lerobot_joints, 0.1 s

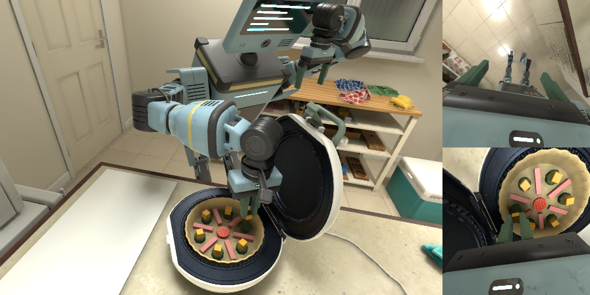R joints -46 136 81 75 -79 95 46, 597 -329 119, 1 0 -100, -26 -97 -1, 15. L joints 158 29 -82 105 132 -105 84, 351 100 311, 0 0 -100, 0 -100 0, 110. Torso joints 392. Base. Camera 896 -635 571, -69 48 -55, 53 85 7
{"right_j1.pos": -45.6, "right_j2.pos": 136.2, "right_j3.pos": 81.0, "right_j4.pos": 75.0, "right_j5.pos": -79.2, "right_j6.pos": 95.0, "right_j7.pos": 45.6, "right_grip.pos": 14, "left_j1.pos": 157.7, "left_j2.pos": 29.2, "left_j3.pos": -82.1, "left_j4.pos": 105.0, "left_j5.pos": 131.8, "left_j6.pos": -104.8, "left_j7.pos": 84.0, "left_grip.pos": 100, "t1.pos": 392.0, "forward.pos": 0.0, "left.pos": 0.0, "turn_left.pos": 0.0}

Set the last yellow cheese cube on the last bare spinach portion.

{"right_j1.pos": -46.2, "right_j2.pos": 136.0, "right_j3.pos": 80.6, "right_j4.pos": 75.5, "right_j5.pos": -79.4, "right_j6.pos": 94.0, "right_j7.pos": 45.7, "right_grip.pos": 13, "left_j1.pos": 157.6, "left_j2.pos": 29.1, "left_j3.pos": -82.1, "left_j4.pos": 104.9, "left_j5.pos": 131.8, "left_j6.pos": -104.8, "left_j7.pos": 84.0, "left_grip.pos": 100, "t1.pos": 392.0, "forward.pos": 0.0, "left.pos": -0.1, "turn_left.pos": 0.0}
